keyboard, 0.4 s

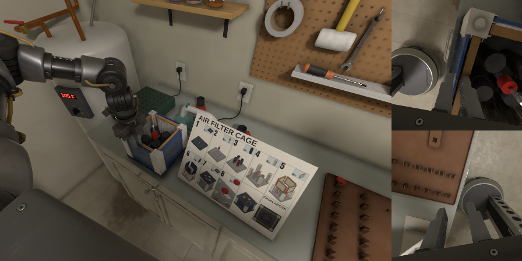R 476 392 20, 0 100 0, -9 0 -100, 30. L -231 543 460, 0 100 0, 54 0 84, 12. Base. Head 25 46. Camera 1589, 0 72 70, 100 0 0

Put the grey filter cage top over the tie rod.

L> r66
